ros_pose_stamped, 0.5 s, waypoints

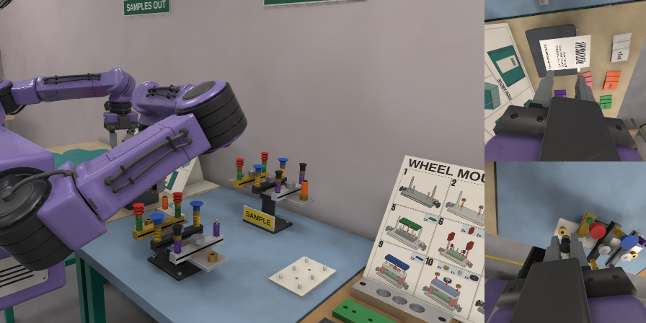R 408 -9 157, 1 1 -100, 54 -84 0, 20. L 487 297 172, 0 0 -100, -97 26 0, 40. Base. Camera -80 -779 477, 69 67 -27, 70 -71 4
right_pose: {position: {x: 0.4084, y: -0.0087, z: 0.1568}, orientation: {x: -0.959, y: -0.284, z: -0.005, w: 0.002}}
right_gripper: {position: 0.0204}
left_pose: {position: {x: 0.4875, y: 0.2972, z: 0.1715}, orientation: {x: -0.609, y: 0.793, z: 0.001, w: 0.000}}
left_gripper: {position: 0.0402}
base: {forward: 0.0000, left: 0.0000, turn_left: 0.000}

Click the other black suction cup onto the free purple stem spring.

right_pose: {position: {x: 0.4373, y: -0.1510, z: 0.1899}, orientation: {x: -0.959, y: -0.284, z: -0.002, w: -0.002}}
right_gripper: {position: 0.0000}
left_pose: {position: {x: 0.4875, y: 0.2975, z: 0.1714}, orientation: {x: -0.609, y: 0.793, z: 0.001, w: 0.000}}
base: {forward: 0.0002, left: 0.0000, turn_left: 0.000}
